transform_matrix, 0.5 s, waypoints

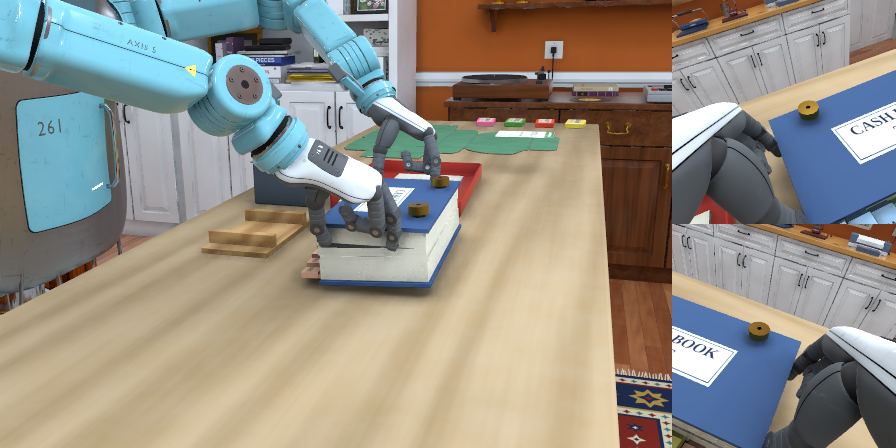R 631 -135 70, -1 46 -89, 100 -3 -3, 41, tips 8 10 124, 12 89 125, 6 44 72. L 630 129 74, -1 -45 -90, -100 -3 2, 43, tips 8 -7 124, 12 -88 125, 6 -44 73. Base. Camera 848 -894 309, -29 92 -27, 95 30 -2
right matrix: 0.038 0.999 -0.010 0.631 0.886 -0.029 0.462 -0.135 0.462 -0.026 -0.887 0.070; gripper: 0.041; thumb: 0.008 0.010 0.124; index: 0.012 0.089 0.125; middle: 0.006 0.044 0.072
left matrix: 0.038 -0.999 -0.006 0.630 -0.895 -0.032 -0.446 0.129 0.445 0.022 -0.895 0.074; gripper: 0.043; thumb: 0.008 -0.007 0.124; index: 0.012 -0.088 0.125; middle: 0.006 -0.044 0.073
base: 0.000 0.000 0.000

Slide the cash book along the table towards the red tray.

right matrix: 0.006 1.000 -0.008 0.629 0.879 -0.002 0.478 -0.121 0.478 -0.010 -0.878 0.079; gripper: 0.040; thumb: 0.016 0.008 0.124; index: 0.015 0.085 0.125
left matrix: 0.009 -1.000 -0.003 0.628 -0.885 -0.006 -0.466 0.120 0.466 0.007 -0.885 0.082; gripper: 0.042; thumb: 0.015 -0.007 0.125; index: 0.015 -0.084 0.126; middle: 0.006 -0.043 0.073
base: 0.001 0.012 0.000
